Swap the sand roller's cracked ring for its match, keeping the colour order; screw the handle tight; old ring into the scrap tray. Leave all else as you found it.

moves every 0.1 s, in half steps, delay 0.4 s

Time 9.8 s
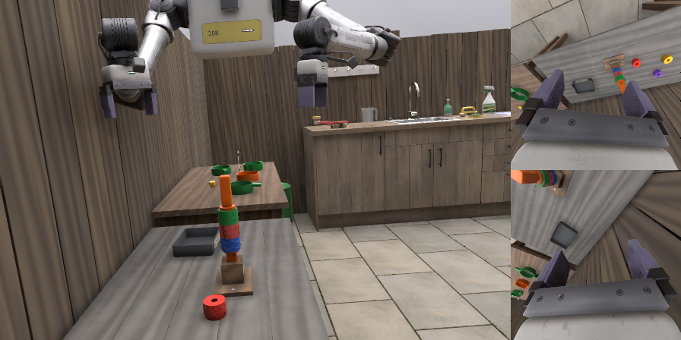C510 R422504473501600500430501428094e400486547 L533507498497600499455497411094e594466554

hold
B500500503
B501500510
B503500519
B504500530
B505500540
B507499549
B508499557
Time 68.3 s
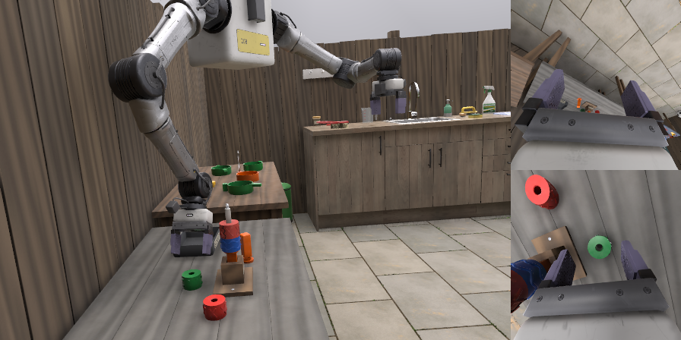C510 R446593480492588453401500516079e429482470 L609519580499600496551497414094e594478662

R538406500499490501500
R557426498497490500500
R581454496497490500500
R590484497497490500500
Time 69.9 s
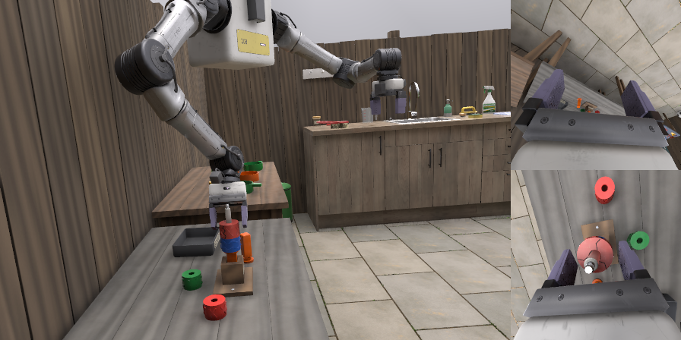C510 R473580479500586449400500499068e436477464 L609519580499600497551498414094e594478662

R500500500500500500460
R500500500500500500460
hold
R500500500500500500460
R500500500500500500490
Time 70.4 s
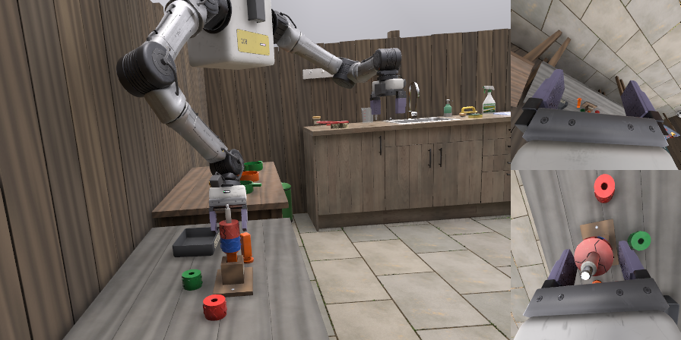C510 R473581479500586449400500499068e436479465 L609519580499600496551497414094e594478662

R500500500500500500490
R500500500500500500490
hold
hold
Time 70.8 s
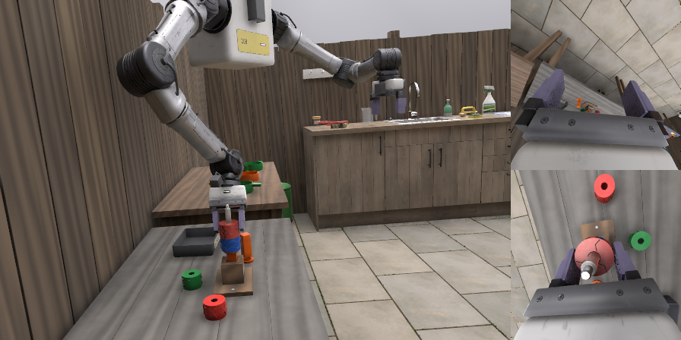C510 R473581479500586449400500499053e436479465 L609519580499600497551497414094e594478662

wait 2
R500480500
R500456500
R501434499
R499422499
R500414500
R499416501499502499500
R495430511499506499500
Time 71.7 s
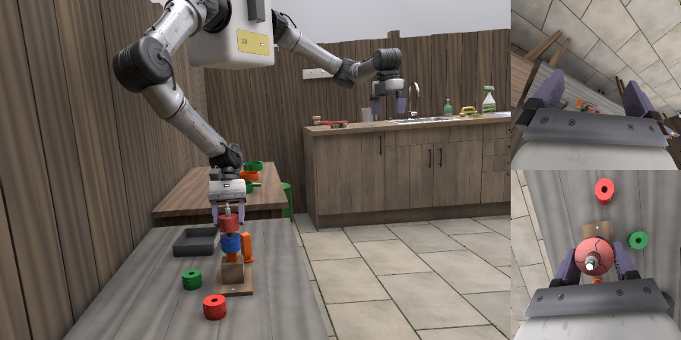C510 R473576479500586449400500499053e435476464 L609519580499600496551497414094e594478662

R485450527500510500500
R472478556500520500500e504512504
R461502576500530500500
R456520590500536500500
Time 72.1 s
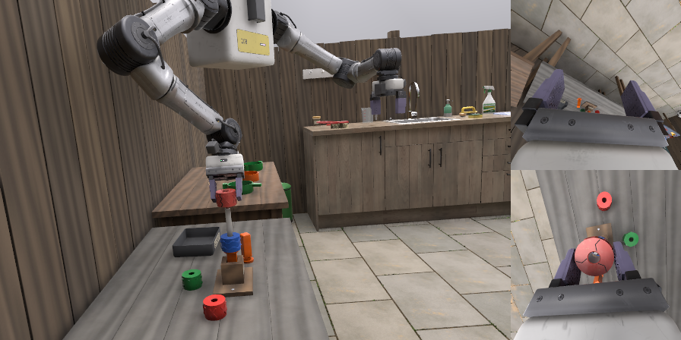C510 R472559480500586449400500500053e429466460 L609519580499600496551497414094e594478662

R452532592501538501500
R455542589501540501500
R456550585500540500500
R457556583500538500500
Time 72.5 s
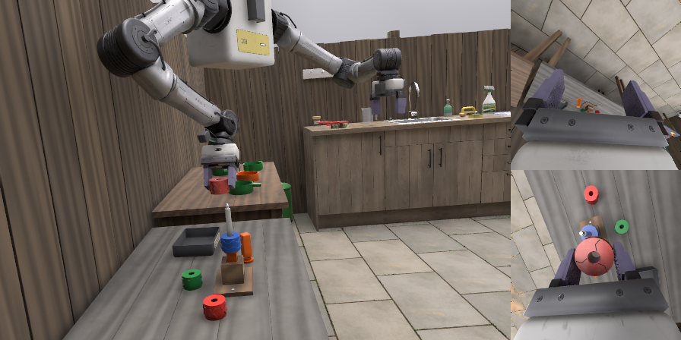C510 R467555492492586450401501516053e429467461 L609519580499600497551497414094e594478662

R457558583500536500500
R459558582501538501500
R459558582501538501500
R457558581500538500500
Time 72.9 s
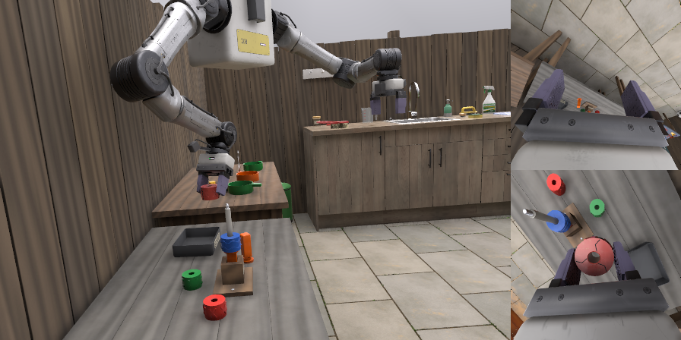C510 R457564510479586454410501543053e431482469 L609519580499600497551498414094e594478662

R457558583500538500500e493548562
R457558583500538500500e493544562
R460558580500536500500
R464562570501536499500
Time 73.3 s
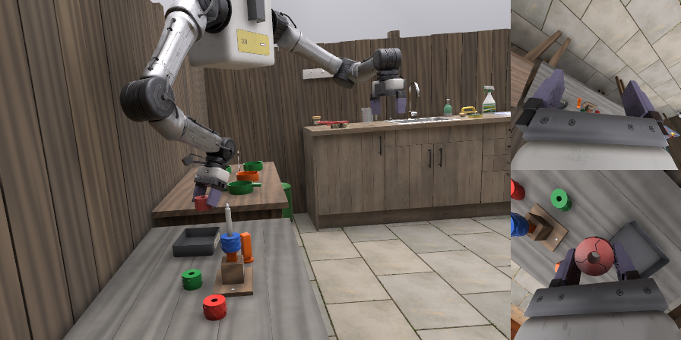C510 R449576527467586461424500565053e430495481 L609519580499600497551498414094e594478662

R471562557501534499500
R483552533500526500500
R493540513501518501500
R499522501
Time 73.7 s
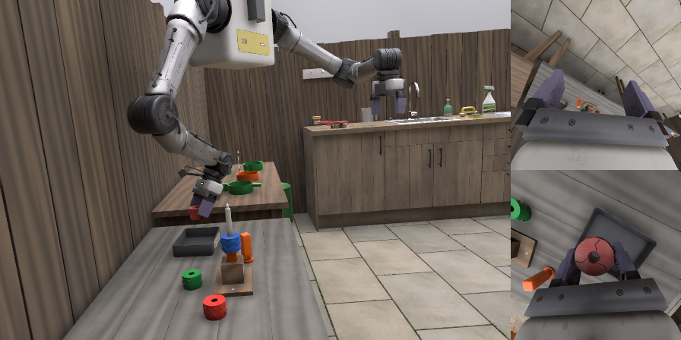C510 R441589544458586471444500583053e428504494 L609519580499600497551498414094e594478662

hold
hold
R500522500
R500546500
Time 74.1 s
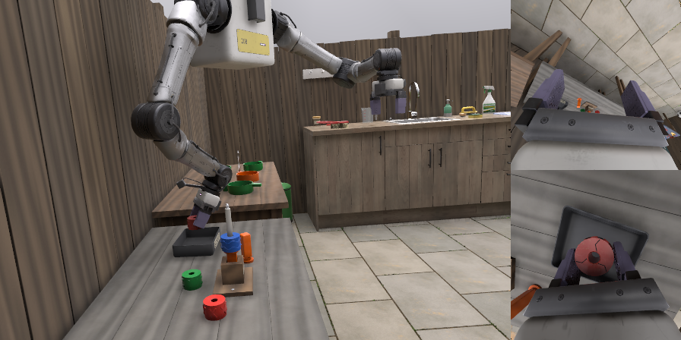C510 R437598550454586479458500591053e427508503 L609519580499600497551498414094e594478662

R501562501
R501564501
R501550499
R501532499
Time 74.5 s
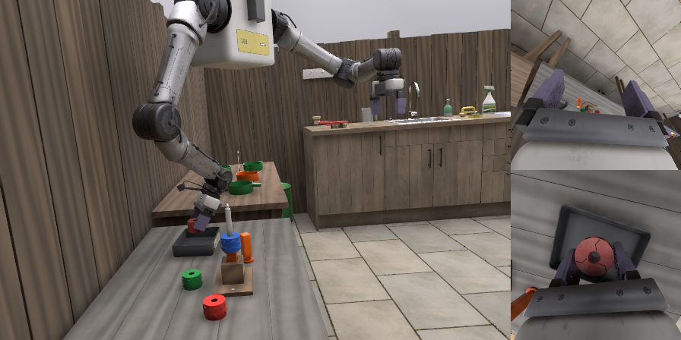C510 R437602550453586479459500591053e428509504 L609519580499600496551497414094e594478662

R500516500
hold
hold
R501500501
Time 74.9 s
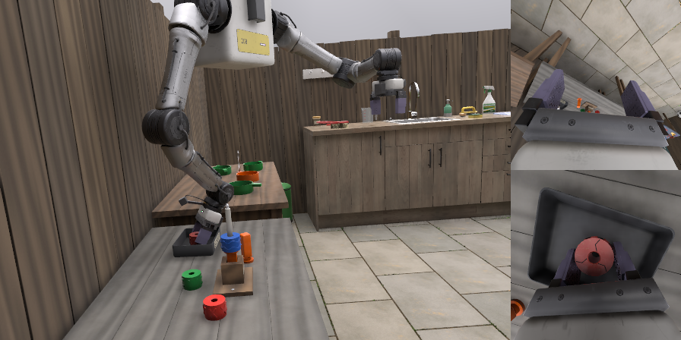C510 R438613550453586479459500591053e432513511 L609519580499600497551498414094e594478662

hold
hold
hold
R500500500500500500513
hold
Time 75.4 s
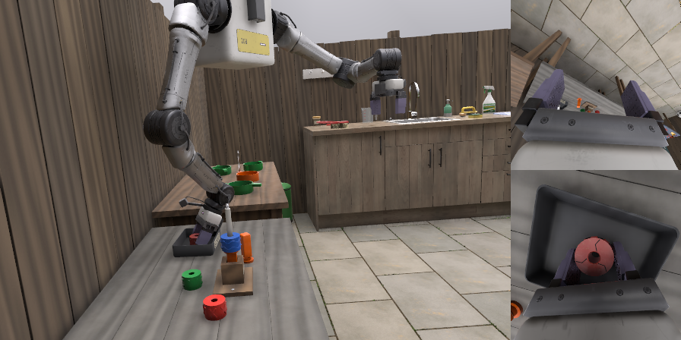C510 R438614550453586479459500591053e432514512 L609519580499600497551497414094e594478662

hold
hold
hold
hold
R499478499
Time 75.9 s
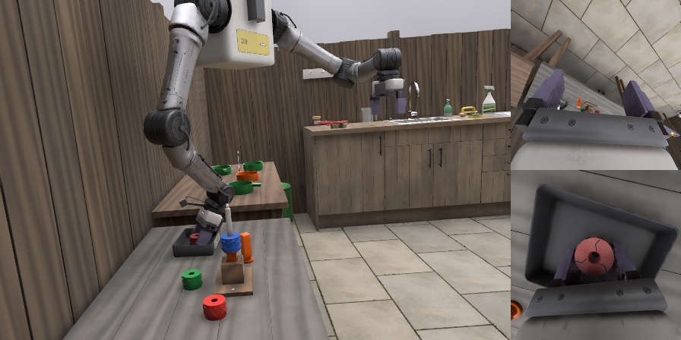C510 R438614550453586479459500591057e432514512 L609519580499600497551497414094e594478662

R499454499
R497424492
R499410483499498499514
R502418458499482499500
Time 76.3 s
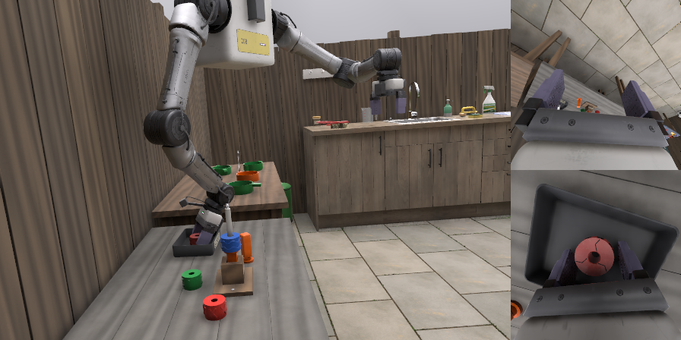C510 R438614550453586479459500591066e432514512 L609519580499600497551497414094e594478662

R502440431500462500500
R501464402500448500500
R502480387499442501500e509456429
R502488381497442500500e511454430
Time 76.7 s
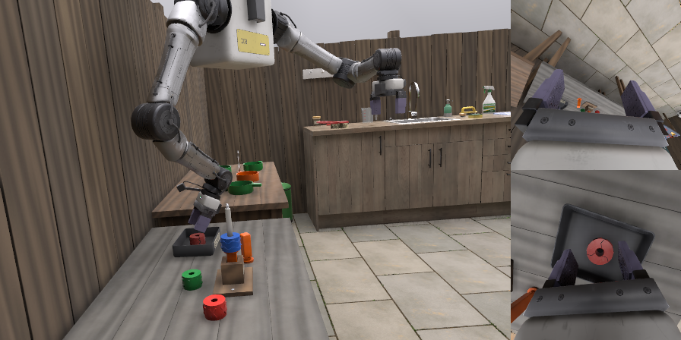C510 R437598548454586479458500591066e427509504 L609519580499600496551497414094e594478662

R505490381499442499500
R504490382500442500500
R501490383499442501500
R504490385500442500500
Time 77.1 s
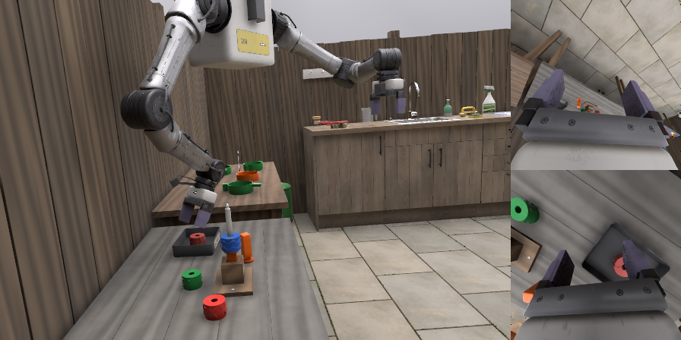C510 R438591528465586463428500570080e426500490 L609519580499600496551497414094e594478662

R504490385500442500500
R506490385499442499500
R514494386499442499500
R524498390500442500500
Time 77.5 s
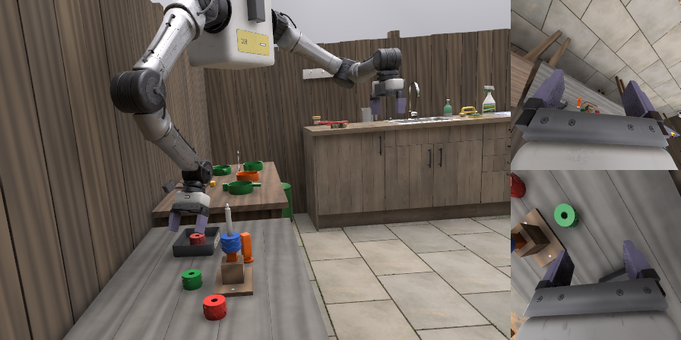C510 R438589504482586452406500535080e426490477 L609519580499600496551497414094e594478662

R535504393500440500500e509462473
R549510398499440499500e518474478
R559516405499440499500
R568522413500442500500
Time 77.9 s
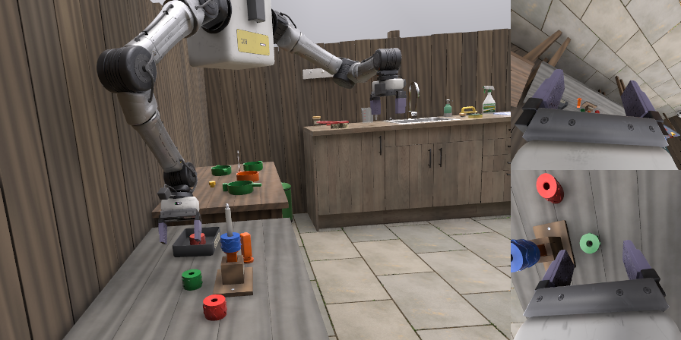C510 R440588480504586449400500494080e424477469 L609519580499600496551497414094e594478662

R571524419500444500500
R570528429499448499500
R558532442499452499500
R537536464500462500500
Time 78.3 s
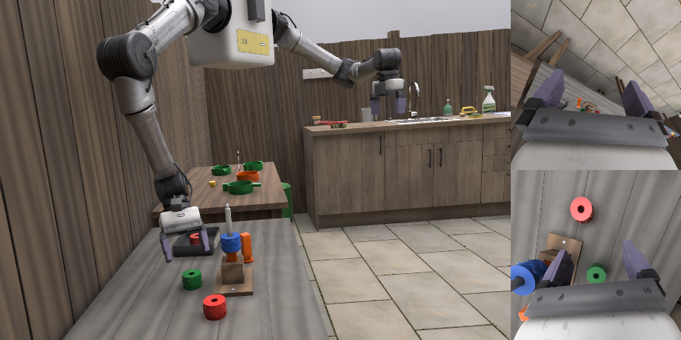C510 R450590460525585454412500453080e427472464 L609519580499600497551497414094e594478662

R516534483500472500500
R503524497500484500500
hold
R500500500
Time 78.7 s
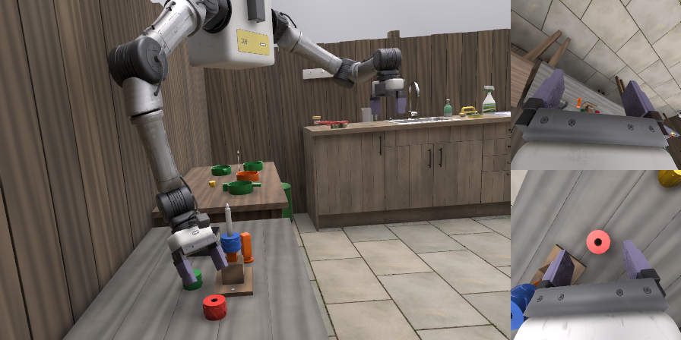C510 R463597446540585466434500424080e432475464 L609519580499600497551497414094e594478662

hold
hold
hold
R503518497500500500488
